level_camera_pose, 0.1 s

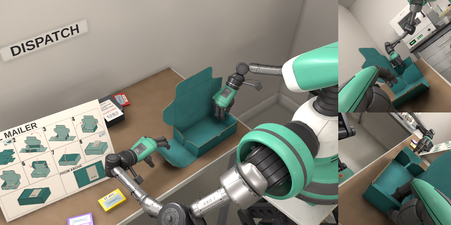R 241 1095 1122, 0 100 0, -71 0 -70, 3, tips 16 35 124, 24 53 125, 7 52 125, -11 43 56, -22 42 51. L -21 1072 895, 46 78 42, -58 62 -53, 75, tips 15 8 124, 23 -82 125, 6 -81 126, -10 -40 66, -21 -39 60. Base. Camera 1137, 1 69 72, 100 -1 0
R560774530500600500429500430003t500500500i500500500m500500500r500500500l500500500 L495768474546578542442562447075t500500500i500500500m500500500r500500500l500500500 B500500500

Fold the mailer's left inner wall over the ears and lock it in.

R560774530500600500429500430000t504540478i495479490m497483490l501499500 L495769474546578542442562447070i500505500m500505500l501500501
